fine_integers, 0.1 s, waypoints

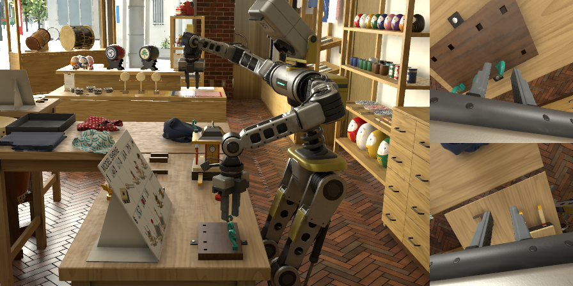R 377 -417 328, -9 -24 -97, -94 34 0, 30. L 420 474 76, 1 0 -100, -81 -58 -1, 35. Base. Camera 769 1826 640, -21 -95 -24, -98 21 2
37684,-41651,32774,16715,-23902,2200,2999,41976,47412,7595,-27903,14321,-63,3478,0,0,0

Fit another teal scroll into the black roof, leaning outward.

37752,-41636,32677,16742,-23921,2160,3097,42011,47413,5458,-27895,14336,-84,3478,-8,5,3
